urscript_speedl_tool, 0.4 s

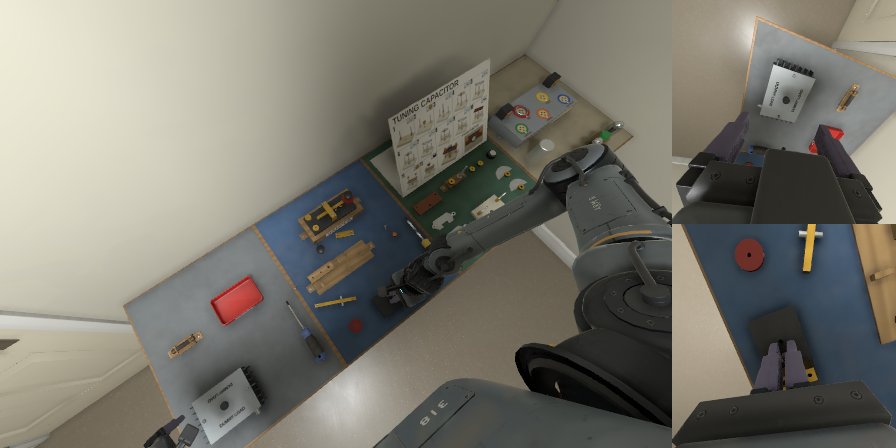R 174 920 124, -22 97 -11, -44 0 90, 11. L -298 736 -200, 0 99 14, -69 -10 71, 94. Base. Head -36 69. Camera 955, 0 93 36, 100 0 0

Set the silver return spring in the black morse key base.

speedl(in_tool([0.000, 0.000, 0.000, 0.00, 0.00, 0.00]), a=5) # right
rq_move(185) # right
speedl(in_tool([0.000, 0.000, 0.000, 0.00, 0.00, 0.00]), a=5) # left
rq_move(0) # left
set_base([0.000, 0.000, 0.000])
set_head([0.00, 0.00])
